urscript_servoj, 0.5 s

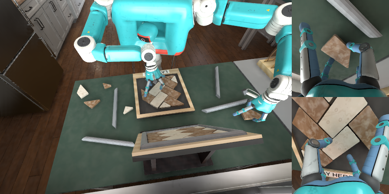R joints 81 15 -78 103 -109 79 39, 337 73 48, 8 18 -98, -42 -89 -20, 56, tips 0 -35 123, 96 0 109, 0 35 123, -90 0 114. L joints 53 90 -72 86 -82 66 -156, 413 572 24, 0 0 -100, -96 -28 0, 47, tips 0 29 123, 86 0 117, 0 -32 123, -81 0 119. Torso joints 406. Base. Camera 832 152 629, -57 -16 -81, -21 98 -5
servoj([1.4137, 0.2666, -1.3567, 1.7953, -1.9048, 1.3720, 0.6743]) # right
rq_move(142) # right
set_thumb([0.000, -0.035, 0.123]) # right
set_index([0.096, 0.000, 0.109]) # right
set_middle([0.000, 0.035, 0.123]) # right
set_ring([-0.090, 0.000, 0.114]) # right
servoj([0.9207, 1.5723, -1.2566, 1.5082, -1.4326, 1.1568, -2.7290]) # left
rq_move(159) # left
set_thumb([0.000, 0.029, 0.123]) # left
set_index([0.086, 0.000, 0.117]) # left
set_middle([0.000, -0.032, 0.123]) # left
set_ring([-0.081, 0.000, 0.119]) # left
set_torso([0.406])
set_base([0.000, 0.000, 0.0000])

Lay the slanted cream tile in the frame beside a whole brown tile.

servoj([1.3904, 0.5893, -1.3357, 1.9807, -1.7514, 1.3621, 0.2063]) # right
rq_move(127) # right
set_thumb([0.000, -0.038, 0.123]) # right
set_middle([0.000, 0.038, 0.123]) # right
set_ring([-0.097, 0.000, 0.109]) # right
servoj([0.9584, 1.6199, -1.2302, 1.5789, -1.4243, 1.2166, -2.6451]) # left
rq_move(189) # left
set_thumb([0.000, 0.022, 0.121]) # left
set_index([0.087, 0.000, 0.117]) # left
set_middle([0.000, -0.023, 0.120]) # left
set_ring([-0.080, 0.000, 0.120]) # left
set_base([0.000, 0.000, 0.0001])
